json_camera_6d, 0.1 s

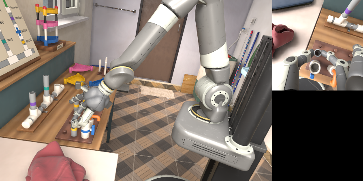R -243 122 777, -68 70 22, -22 -48 85, 17, tips 0 -21 175, 30 115 165, 0 19 177, -30 115 165. Base. Camera 544, 15 -90 -42
{"arm": {"position": [-0.243, 0.122, 0.777], "rotation": [-0.696, -0.534, -0.480, -0.219, -0.479, 0.850], "gripper": 0.017, "thumb": [0.000, -0.021, 0.175], "index": [0.030, 0.115, 0.165], "middle": [0.000, 0.019, 0.177], "ring": [-0.030, 0.115, 0.165]}, "base": [0.000, 0.000, 0.000]}

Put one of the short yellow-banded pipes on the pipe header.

{"arm": {"position": [-0.240, 0.106, 0.771], "rotation": [-0.695, -0.535, -0.480, -0.219, -0.478, 0.851], "gripper": 0.002, "thumb": [0.000, 0.004, 0.163], "index": [0.030, 0.107, 0.170], "middle": [0.000, -0.021, 0.156], "ring": [-0.030, 0.107, 0.170]}, "base": [0.000, 0.000, 0.000]}
